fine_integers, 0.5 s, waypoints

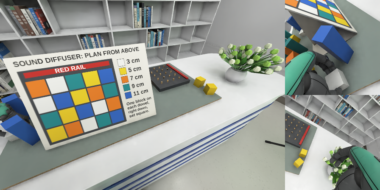R 579 -467 403, -1 1 -100, 98 20 -1, 63, tips 15 8 125, 24 86 126, 6 85 125, -10 40 66, -21 39 59. L 438 473 39, 0 -1 -100, -47 88 -1, 34, tips 16 -23 124, 23 -73 125, 6 -72 125, -10 -40 64, -21 -39 57. Base. Head 0 22. Camera 245 0 386, 75 0 -66, 0 -100 0
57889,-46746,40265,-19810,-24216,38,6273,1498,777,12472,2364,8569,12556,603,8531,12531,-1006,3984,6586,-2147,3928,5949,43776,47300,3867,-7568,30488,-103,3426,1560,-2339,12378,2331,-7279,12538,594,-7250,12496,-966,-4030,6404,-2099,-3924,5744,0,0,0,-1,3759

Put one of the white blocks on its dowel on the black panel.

57901,-46777,40246,-19809,-24214,37,6293,1504,759,12471,2374,8532,12554,601,8546,12534,-1015,4019,6499,-2079,3933,5893,44534,46940,11638,-8468,30242,-108,1863,1653,-4587,11755,2223,-5925,12283,609,-5945,12140,-957,-4020,5880,-2068,-3929,5382,0,0,0,-6,3761
